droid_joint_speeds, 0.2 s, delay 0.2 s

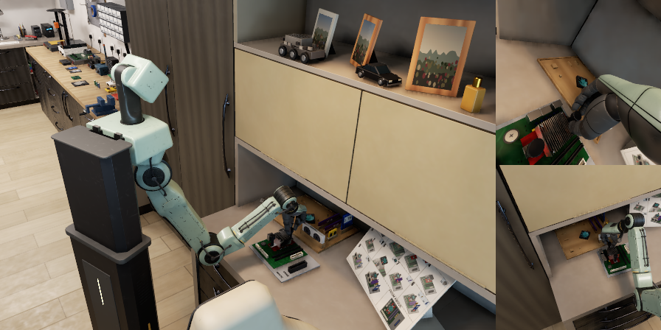R joints 38 20 107 24 -97 -33, 570 -262 88, 0 0 -100, 100 7 0, 23, tips 20 34 149, 30 77 150, 8 77 150, -13 48 80. Torso joints 552. Base. Camera -702 -895 1148, 73 49 -47, 56 -83 1

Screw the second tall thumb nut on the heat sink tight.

[0.00, 0.00, 0.00, 0.00, 0.00, 0.00, 0.99, 0.000, 0.030, -0.009, 0.000, -0.007, 0.000, 0.000, -0.009, -0.008, 0.000, 0.000, -0.006, 0.000, 0.000, 0.000, 0.00]
